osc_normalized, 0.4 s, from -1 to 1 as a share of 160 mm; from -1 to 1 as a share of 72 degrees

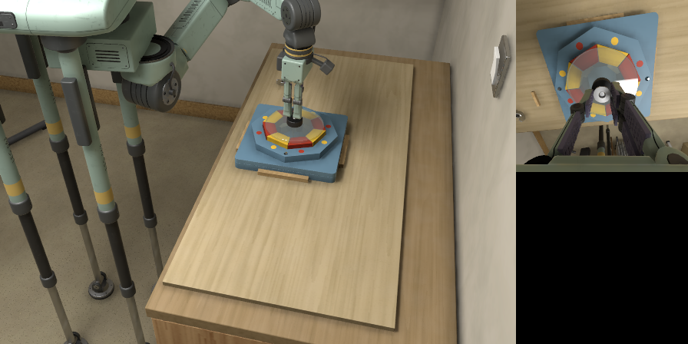R 581 6 993, -1 1 -100, -26 -97 -1, 28. Base. Camera 616 -1156 1771, -8 76 -65, 99 11 0

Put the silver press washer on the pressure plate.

[0.000, 0.000, -0.062, 0.000, 0.000, 0.000, 0.62, 0.000, 0.000, 0.000]
